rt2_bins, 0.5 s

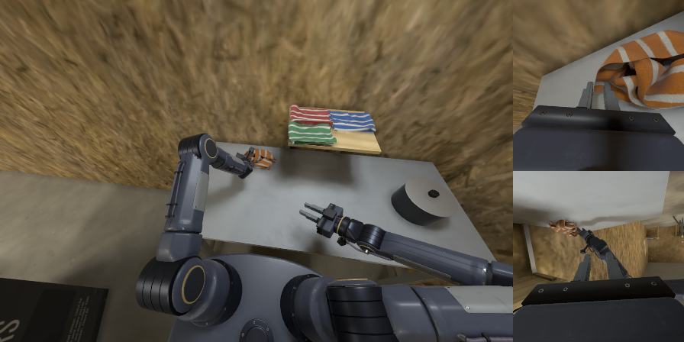R 362 -137 175, 50 80 -34, -85 53 0, 28. L 719 181 39, 83 18 -53, -13 -86 -50, 19. Base. Head 8 52. Camera 48 9 790, 61 9 -79, 14 -99 0

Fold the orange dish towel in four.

0 128 128 128 128 128 128 190 128 128 127 128 127 128 252 128 128 128 128 128
